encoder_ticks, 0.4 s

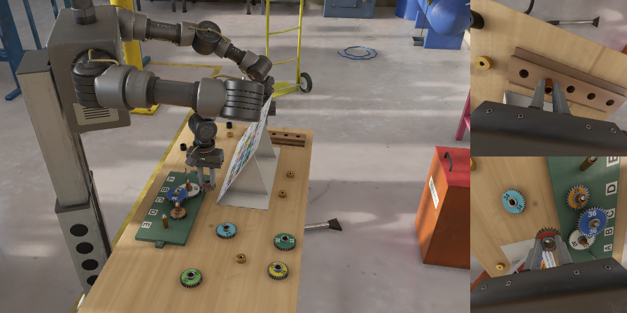R joints 89 28 -122 133 -66 -22 126, 342 -213 130, 0 0 -100, -90 43 0, 26. L joints 79 4 -128 39 -55 21 27, 647 199 50, 0 1 -100, 95 -32 0, 15. Torso joints 926. Base. Camera 204 -1325 988, 17 81 -56, 97 -22 -2
3065,2364,657,3565,1303,1793,3487,26,2951,2093,590,2496,1419,2286,2357,15,926,0,0,2048

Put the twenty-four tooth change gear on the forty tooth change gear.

3033,2165,672,3599,1256,1765,3727,0,2951,2093,590,2497,1418,2285,2358,0,926,0,0,2048
